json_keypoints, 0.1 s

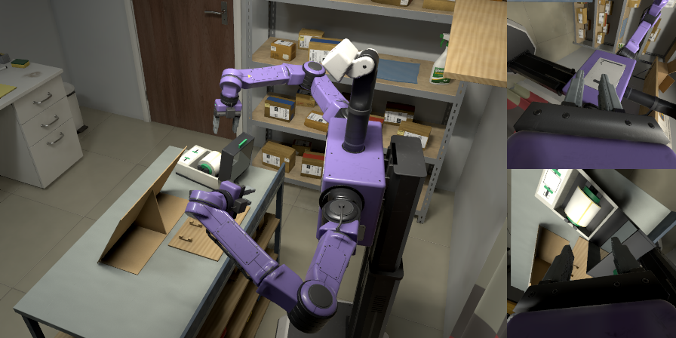R 522 -303 264, 15 2 -99, -87 -46 -14, 66. L 331 209 389, -34 -82 -47, -22 -41 88, 28. Base. Camera 138 1151 1222, 15 -78 -61, -98 -18 0
{"right": {"points": [503.8, -305.2, 382.9, 559.4, -282.6, 270.4, 484.3, -322.6, 258.1]}, "left": {"points": [372.1, 307.2, 445.1, 326.0, 199.3, 410.4, 336.4, 219.0, 368.2]}, "base": [0.0, 0.0, 0.000]}

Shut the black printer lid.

{"right": {"points": [476.1, -287.5, 406.7, 531.2, -264.8, 294.1, 465.0, -318.7, 283.7]}, "left": {"points": [371.9, 307.2, 445.1, 325.9, 199.3, 410.3, 336.3, 219.0, 368.2]}}
